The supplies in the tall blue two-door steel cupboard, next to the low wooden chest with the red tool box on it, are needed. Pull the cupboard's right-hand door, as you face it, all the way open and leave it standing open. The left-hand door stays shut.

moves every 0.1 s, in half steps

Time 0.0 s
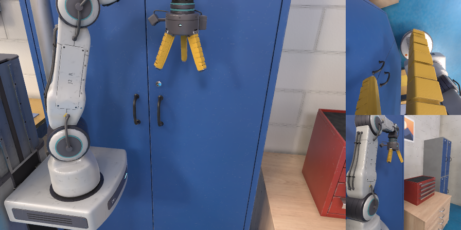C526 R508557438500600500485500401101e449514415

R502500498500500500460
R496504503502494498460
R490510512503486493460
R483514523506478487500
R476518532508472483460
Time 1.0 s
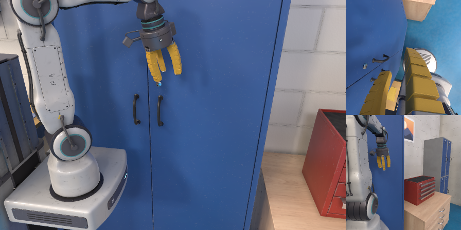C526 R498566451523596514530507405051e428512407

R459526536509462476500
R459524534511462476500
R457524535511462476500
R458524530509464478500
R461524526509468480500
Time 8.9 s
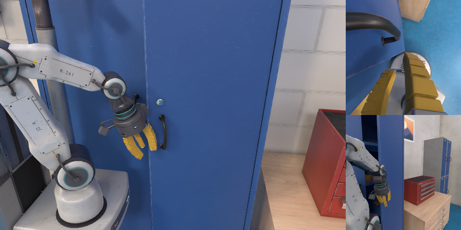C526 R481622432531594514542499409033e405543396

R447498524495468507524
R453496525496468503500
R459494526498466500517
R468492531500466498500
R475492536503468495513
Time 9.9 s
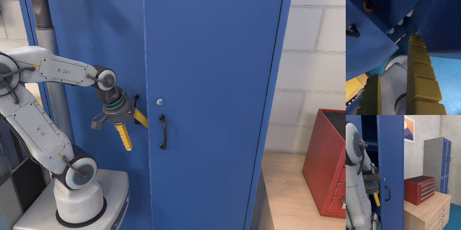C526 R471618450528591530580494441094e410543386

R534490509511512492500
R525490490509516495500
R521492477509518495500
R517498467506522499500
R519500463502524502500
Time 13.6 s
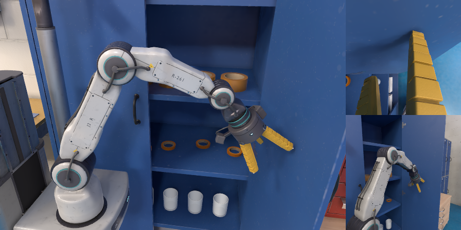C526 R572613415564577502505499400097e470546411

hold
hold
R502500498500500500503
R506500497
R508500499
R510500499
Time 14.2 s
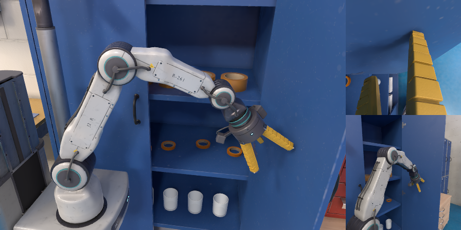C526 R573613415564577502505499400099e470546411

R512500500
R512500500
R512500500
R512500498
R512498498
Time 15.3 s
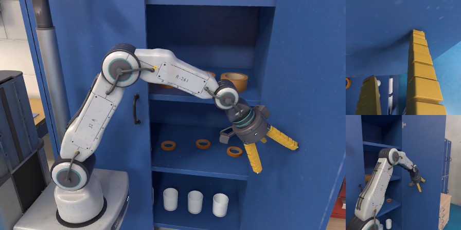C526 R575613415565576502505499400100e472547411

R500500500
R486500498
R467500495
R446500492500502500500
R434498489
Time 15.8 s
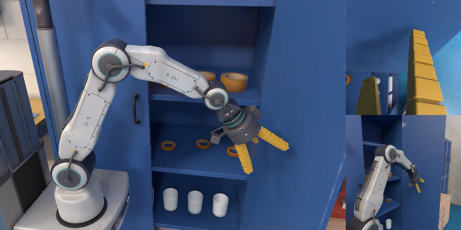C526 R569613414565576502504499400100e467545410

R432498490
R438500491500502502500
R452502493
R465502495
R481500495
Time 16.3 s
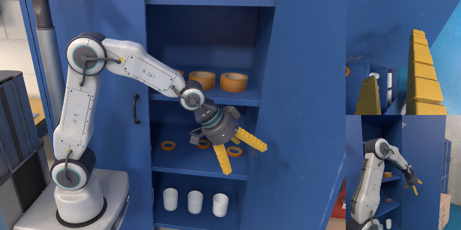C526 R554613412565576502503499400100e454540410

hold
hold
hold
hold
hold
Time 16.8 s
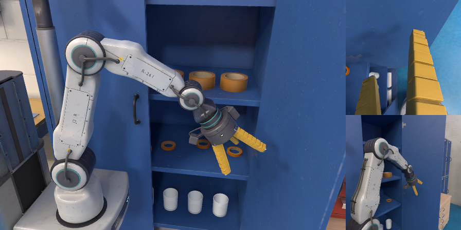C526 R553613412564577501503499400100e453540410

hold
hold
hold
hold
hold
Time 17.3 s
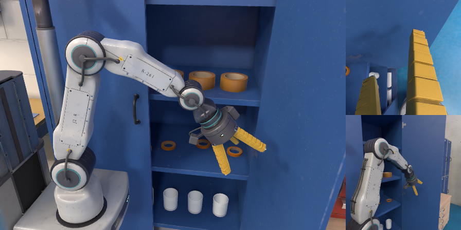C526 R553613412564577501503499400100e453540410

done
